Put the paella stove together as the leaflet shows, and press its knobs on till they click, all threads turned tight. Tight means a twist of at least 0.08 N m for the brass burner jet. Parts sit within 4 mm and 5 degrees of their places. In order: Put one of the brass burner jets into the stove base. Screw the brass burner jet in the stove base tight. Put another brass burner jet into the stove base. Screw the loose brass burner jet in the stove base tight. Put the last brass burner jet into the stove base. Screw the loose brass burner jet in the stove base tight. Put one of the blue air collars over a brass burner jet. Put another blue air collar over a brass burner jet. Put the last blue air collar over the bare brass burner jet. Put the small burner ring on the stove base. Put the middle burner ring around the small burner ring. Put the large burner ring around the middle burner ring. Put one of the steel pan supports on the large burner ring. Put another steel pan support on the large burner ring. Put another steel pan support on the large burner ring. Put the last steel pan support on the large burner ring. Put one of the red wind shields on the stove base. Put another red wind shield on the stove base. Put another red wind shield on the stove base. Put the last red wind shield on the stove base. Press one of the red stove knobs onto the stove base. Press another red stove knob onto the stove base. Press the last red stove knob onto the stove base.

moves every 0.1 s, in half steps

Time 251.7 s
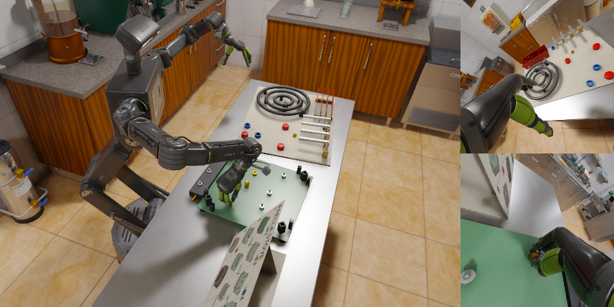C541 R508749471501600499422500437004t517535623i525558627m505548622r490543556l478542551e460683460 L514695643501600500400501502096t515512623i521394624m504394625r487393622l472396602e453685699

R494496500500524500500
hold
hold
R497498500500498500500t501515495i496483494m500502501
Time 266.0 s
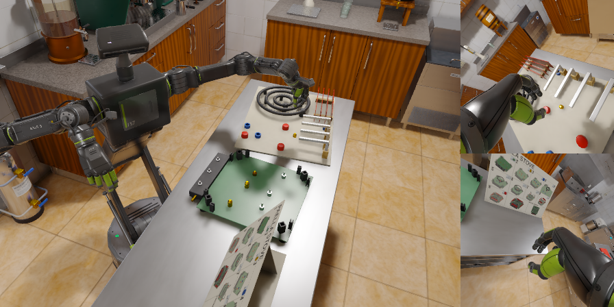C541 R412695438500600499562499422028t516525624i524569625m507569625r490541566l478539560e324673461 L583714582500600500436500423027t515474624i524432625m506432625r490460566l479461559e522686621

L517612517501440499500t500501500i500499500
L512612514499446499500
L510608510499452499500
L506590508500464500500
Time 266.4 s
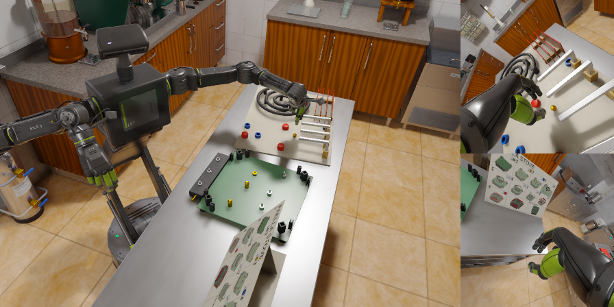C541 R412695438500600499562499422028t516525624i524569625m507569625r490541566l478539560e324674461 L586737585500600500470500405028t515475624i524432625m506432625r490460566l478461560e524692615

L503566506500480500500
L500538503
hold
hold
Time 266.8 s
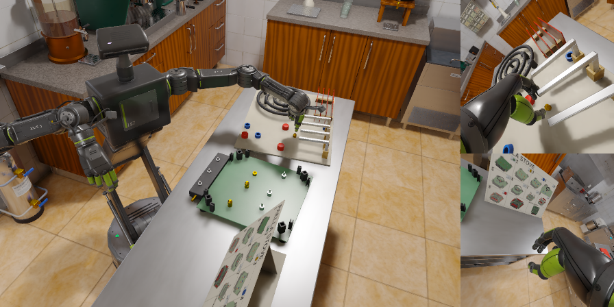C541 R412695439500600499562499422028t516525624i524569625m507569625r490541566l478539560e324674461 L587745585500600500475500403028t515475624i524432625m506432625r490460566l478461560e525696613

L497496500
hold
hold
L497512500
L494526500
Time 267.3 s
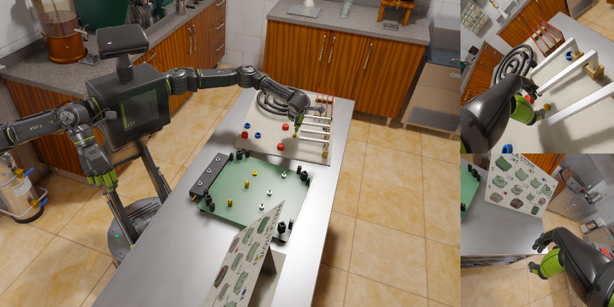C541 R412695438500600499562499422028t516525624i524569625m507569625r490541566l478539560e324674461 L587747585500600500475500403028t515475624i524432625m506432625r490460566l478461560e525696613

L492536500501500499500
L493540502
L496534502
L497522500
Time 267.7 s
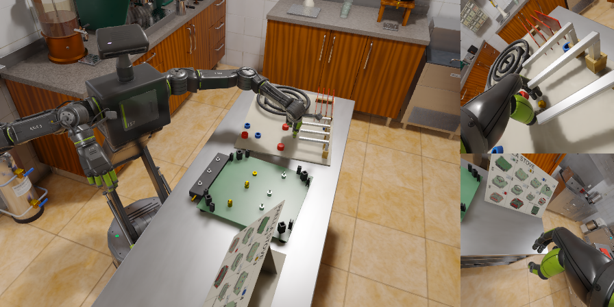C541 R412695438500600499562499422028t516525624i524569625m507569625r490541566l478539560e324674461 L586755585501600501475501403028t515475624i524432625m506432625r490460566l478461560e525699613

L497510500e503496494
L497502500
L497496500500500500500
hold
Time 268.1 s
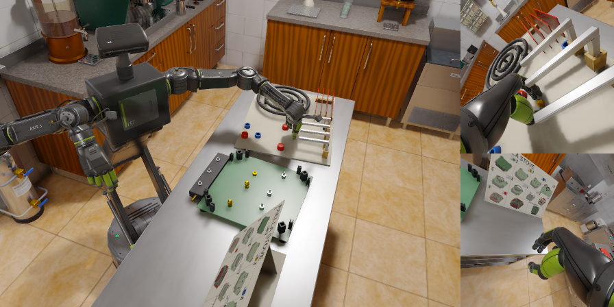C541 R412695438500600499562499422028t516525624i524569625m507569625r490541566l478539560e324673461 L586756585500600501475501403028t515475624i524432625m506432625r490460566l478461560e525698613

Lt500495500i500505500m500505500
L499498501
Lt500495500i500505500m500505500
Lt500496500i500505500m500505500
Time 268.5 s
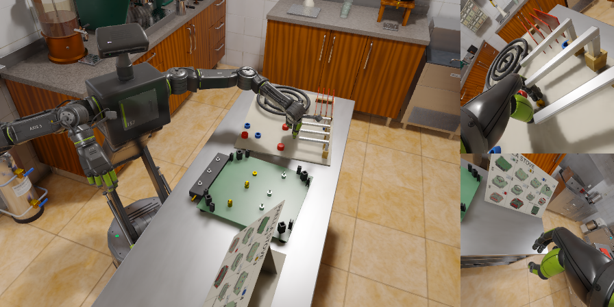C541 R412695438500600499562499422028t516525624i524569625m507569625r490541566l478539560e324673461 L586756585500600501475501403018t515470624i524437625m506437626r490460566l478461560e525698613

Lt500496500i500505500m500505500
Lt500496500i500505500m500506500
Lt500498500i500506500m500506500
Lt500497499i500502499m500502499
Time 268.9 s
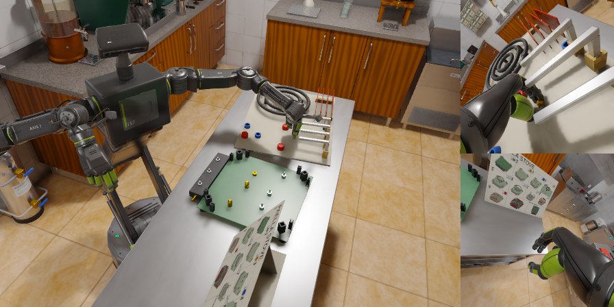C541 R412695438500600499562499422028t516525624i524569625m507569625r490541566l478539560e324673461 L586756585501600501475501403012t515469625i524442626m506442626r490460566l478461560e525698613

Lt501492498i499502499m500502498r500500499l501500499
Lt501487496i499503498m500503497r500500497l501500497
Lt501487496i499504498m500505497
Li499506498m500507497r500500497l501500497
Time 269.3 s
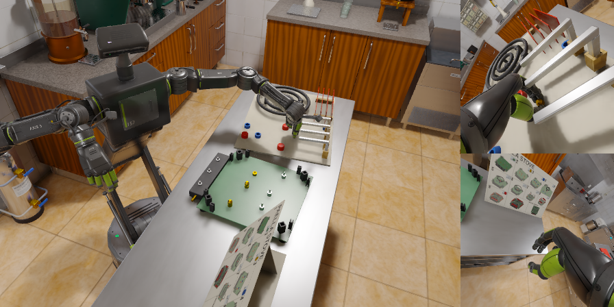C541 R412695438500600499562499422028t516525624i524569625m507569625r490541566l478539560e324673461 L586756585500600501475501403010t515466624i524441625m506441625r490460563l479461557e525698613

Lr500500497l501500498
Ll500500498
Lr500500497l500500498
L499494501
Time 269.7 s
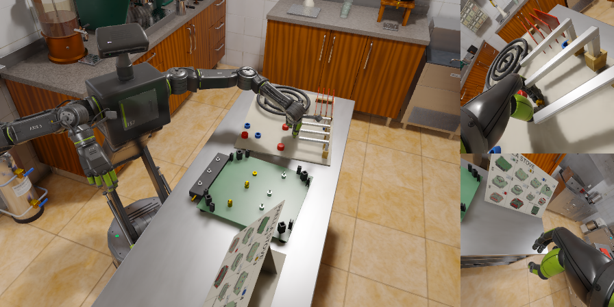C541 R412695438500600499562499422028t516525624i524569625m507569625r490541566l478539560e324673461 L586756585500600501475501403010t515466624i524442625m506441625r490460560l479461554e525698613

L499484501r500499497l500499498
L497470500
L497456500
L494446494r500499498l500499498
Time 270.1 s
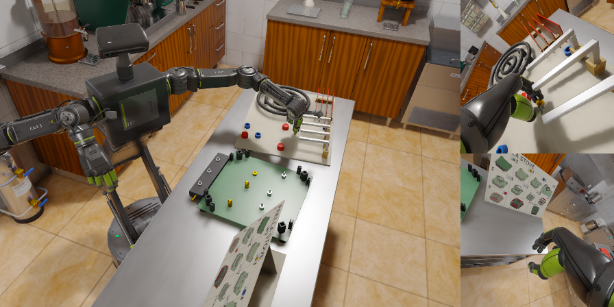C541 R412695438500600499562499422028t516525624i524569625m507569625r490541566l478539560e324673461 L586749585500600501475501403010t515466624i524442625m506441625r490459558l479460553e525697613

L477448472500504500500
L456456444500512500500
L440472421500518500500r499498499l500499500
Re499500501 L430488408500524500500e504490473
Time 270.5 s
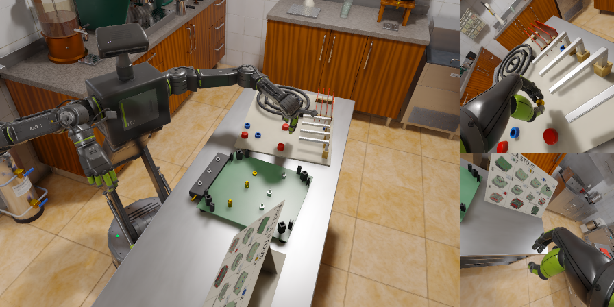C541 R412695438500600499562499422028t516525624i524569625m507569625r490541566l478539560e324673461 L576742572501600500466501406010t515466624i524442625m506441625r490458556l478458551e525695612

L426498404501528501500e505486466
L426496404500530500500e505482460
L427496403499532501500e505480452
L427496403499532501500e502468446
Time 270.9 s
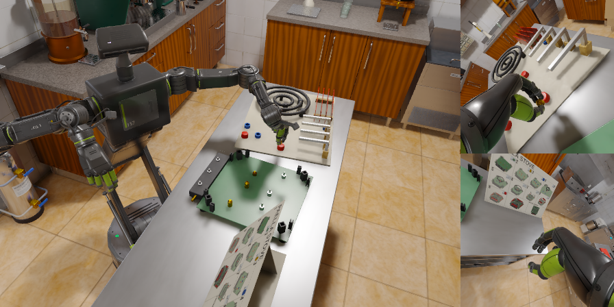C541 R412695438500600499562499422028t516525624i524569625m507569625r490541566l478539560e324673461 L561742550501600500445501417010t515466624i524442625m506441625r490457556l478458551e526691603

L427496403500532500500e497450436
L429496407500532500500e491440428
L427496405499530501500e487446421
L429496407499528501500e484464421
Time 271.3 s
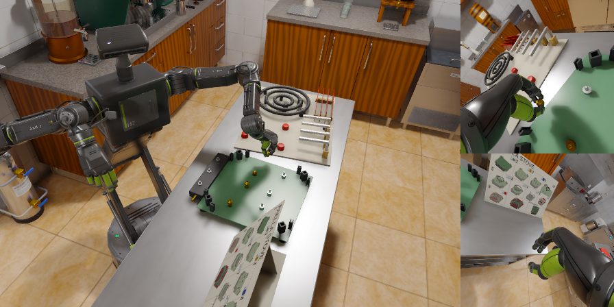C541 R412695438500600499562499422028t516525624i524569625m507569625r490541566l478539560e324673461 L546742529501600500427501431010t515466624i524442625m506441625r490457556l478458551e525680588

L432496409500524500500e483484420
L437500418500520500500e483498425
L458512446499514501500e488506447
L477522472
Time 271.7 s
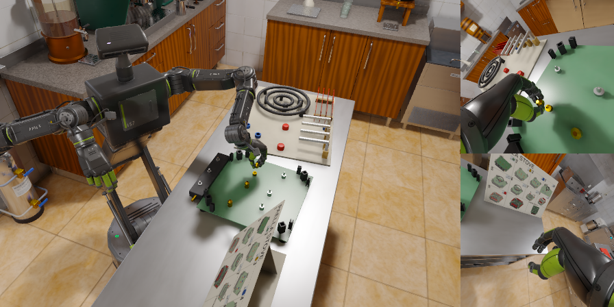C541 R412695438500600499562499422028t516525624i524569625m507569625r490541566l478539560e324673461 L534744514501600500419501441010t515466624i524442625m506441625r490457556l478458551e521678574

L493516493
L500504500
hold
hold
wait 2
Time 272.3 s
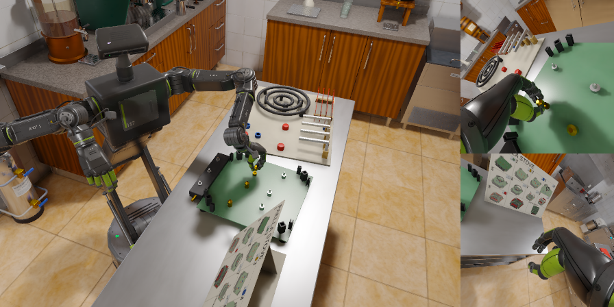C541 R412695438500600499562499422028t516525624i524569625m507569625r490541566l478539560e324673461 L534745513501600500419500441010t515466624i524442625m506441625r490457556l478458551e521680572

hold
L502498504t502489497
hold
hold
hold
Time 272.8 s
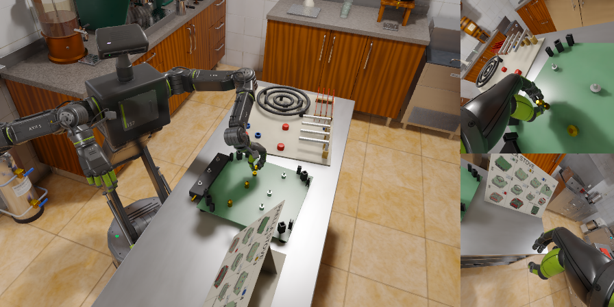C541 R412695438500600499562499422028t516525624i524569625m507569625r490541566l478539560e324673461 L534745513501600500419500441010t516466624i524442625m506441625r490457556l478458551e521680572

L499500504
L497506506501502499500
L497508506
R500498503 L497508503
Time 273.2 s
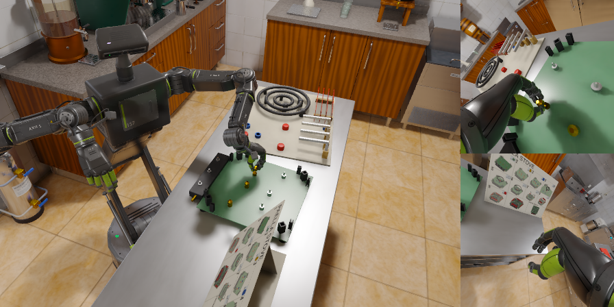C541 R412695438500600499562499422028t516525624i524569625m507569625r490541566l478539560e324673461 L534746514501600500419501442010t516466624i524442625m506441625r490457556l478458551e521680572

L497506503
L500508503
L500508503
L500510503
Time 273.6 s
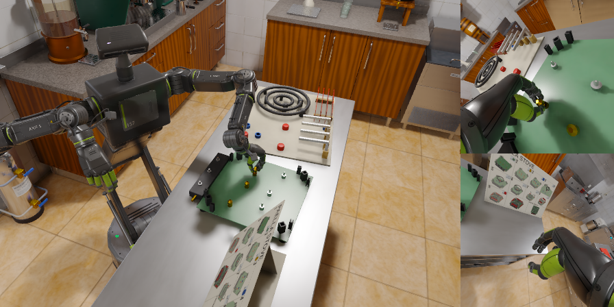C541 R412695438500600499562499422028t516525624i524569625m507569625r490541566l478539560e324673461 L534748514501600500419501442010t516466624i524442625m506441625r490457556l478458551e521681572

L500498503
hold
hold
hold
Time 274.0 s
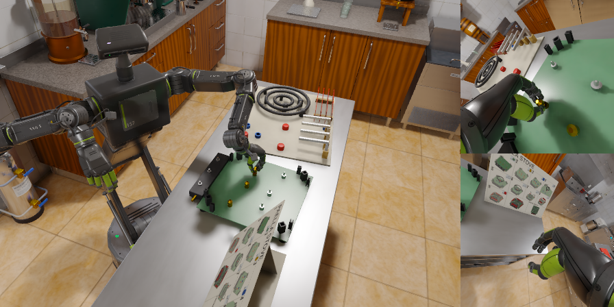C541 R412695438500600499562499422028t516525624i524569625m507569625r490541566l478539560e324673461 L534748514501600501419501442009t516466624i524442625m506441625r490457556l478458551e521681572

hold
hold
L499498501500500497500
L497498500501500496500
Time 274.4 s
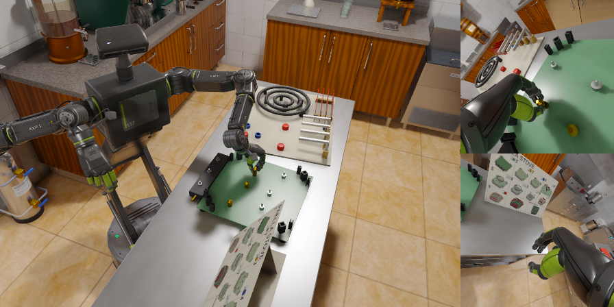C541 R412695438500600499562499422028t516525624i524569625m507569625r490541566l478539560e324673461 L534748514502600501419502442009t516466624i524442625m506441625r490457556l478458551e521681572

L497500500
L499500499501500499500
hold
L499500501
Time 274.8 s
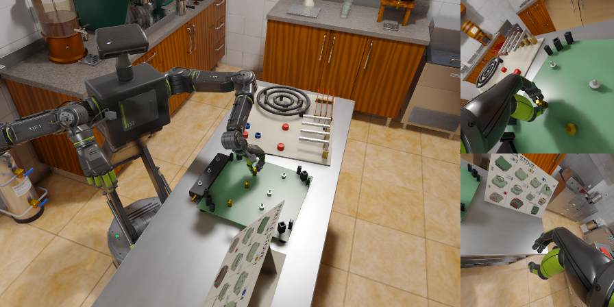C541 R412695438500600499562499422028t516525624i524569625m507569625r490541566l478539560e324673461 L533748513503600502418504442009t516466624i524442625m506441625r490457556l478458551e521681571

L499502504
L500504503
L502506504
L500510503
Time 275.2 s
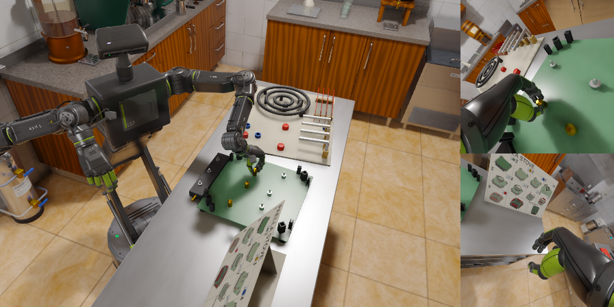C541 R412695438500600499562499422028t516525624i524569625m507569625r490541566l478539560e324673461 L534749514504600502418504442009t516466624i524442625m506442625r490457556l478458551e521682571

L500512503
L500498503m500505498
L500496503
hold
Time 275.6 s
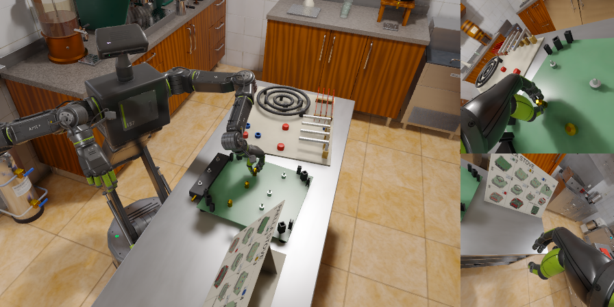C541 R412695438500600499562499422028t516525624i524569625m507569625r490541566l478539560e324673461 L534749514503600502419504442009t516466624i524442625m506442625r490457556l478458551e521682571

hold
hold
hold
L502498504499530504500t500486496i498507498m499506498
L503500506497562509500t501481493i498509497m499508497
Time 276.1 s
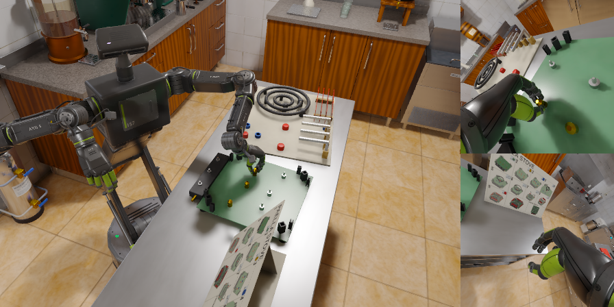C541 R412695438500600499562499422028t516525624i524569625m507569625r490541566l478539560e324673461 L534749514502600501414503449009t516466624i524442625m506442625r490457556l478458551e522682573

L503500506497586506500t501480492m500509496e517490575
L502500504499600501500t501479492i498510496
L502500504500608500500
L502500504500610500500e508508605
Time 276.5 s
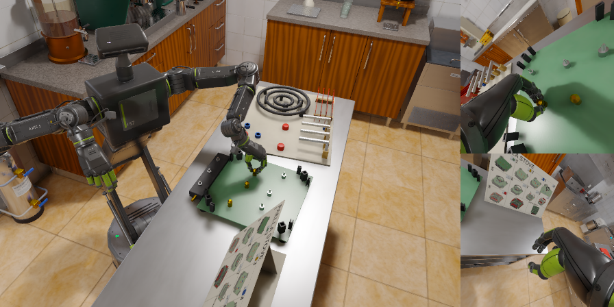C541 R412695438501600499562499422028t516525624i524569625m507569625r490541566l478539560e324673461 L534749514500600500401500517009t516466624i524443625m507442625r490457556l478458551e525681591

L500500503499608501500
L500500503499604501500
L500500503499592501500
L500500503500580500500e495506540
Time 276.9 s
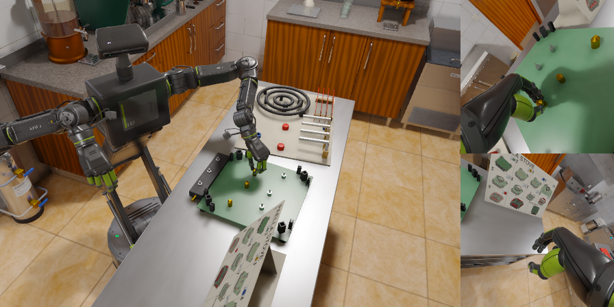C541 R412695438500600499562499422028t516525624i524569625m507569625r490541566l478539560e324673461 L534749514500600500440500580009t516466624i524443625m507442625r490457556l478458551e525684608

L500500503500574500500
L500500503499572501500
L500500503499568501500
L500500503500568500500
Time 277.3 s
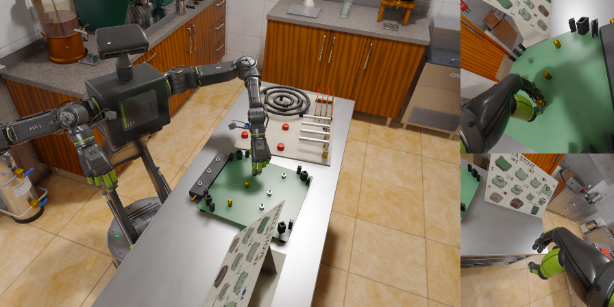C541 R412695438500600499562499422028t516525624i524569625m507569625r490541566l478539560e324673461 L534749514500600500488500599009t515466624i524443625m507442625r490457556l478458551e524686611

L500498503500572500500e507532481
L499498501499576501500e509550470
L499498501500582503500
L500498503501592501500
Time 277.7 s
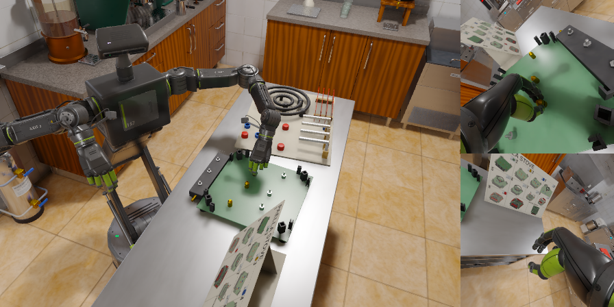C541 R412695438500600499562499422028t516525624i524569625m507569625r490541566l478539560e324673461 L534749514500600500543500590009t515465624i524442625m507441625r490457556l478458551e526694605

L499498501500604500500
L499498501500610500500
L499498501500610500500
L499498501500608500500e481492382
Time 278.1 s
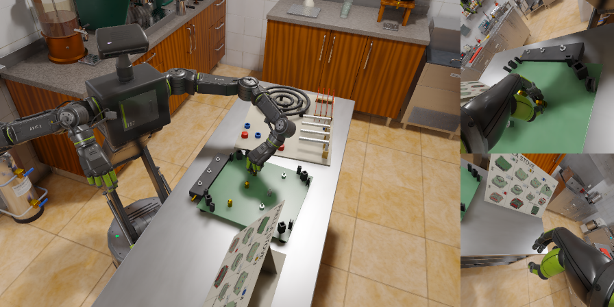C541 R412695438500600499562499422028t516525624i524569625m507569625r490541566l478539560e324673461 L534749514500600500594500533008t515465624i524442625m507441625r490457556l478458551e525697584

L497498503500608500500
L497498503500606497500
Re501500499 L497498503500602497500e466486414
L499498504501592499500e466468431
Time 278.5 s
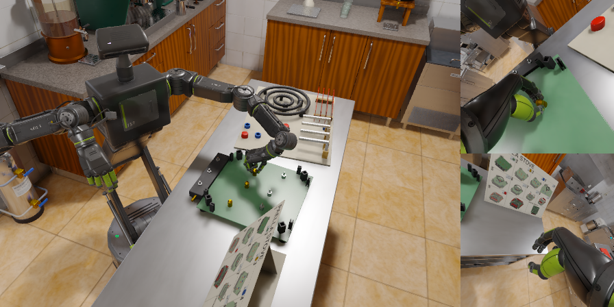C541 R412695438500600499562499422028t516525624i524569625m507569625r490541566l478539560e324673461 L534750514499600499591500458008t515466624i524443625m507442625r490457556l478458551e519695564

L499498504503578497500e472462448
L499498504503548497500
L499498504501520499500t503479492i498508497m499510496
hold
